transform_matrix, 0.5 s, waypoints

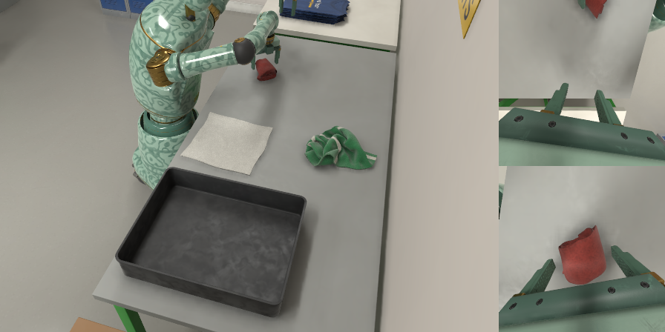R 455 139 50, -3 5 -100, 77 63 1, 105. L 501 355 203, 0 -1 -100, -97 24 0, 50. Base. Camera 815 -1437 1063, -18 67 -72, 96 27 1
right matrix: -0.634 0.773 -0.031 0.455 0.771 0.635 0.047 0.139 0.056 0.006 -0.998 0.050; gripper: 0.105
left matrix: -0.236 -0.972 0.002 0.501 -0.972 0.236 -0.007 0.355 0.006 -0.003 -1.000 0.203; gripper: 0.050
base: 0.000 0.000 0.000

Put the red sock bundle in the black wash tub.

right matrix: -0.633 0.773 -0.031 0.457 0.772 0.634 0.048 0.138 0.057 0.007 -0.998 0.019; gripper: 0.093
left matrix: -0.235 -0.972 0.002 0.501 -0.972 0.235 -0.007 0.355 0.006 -0.003 -1.000 0.203
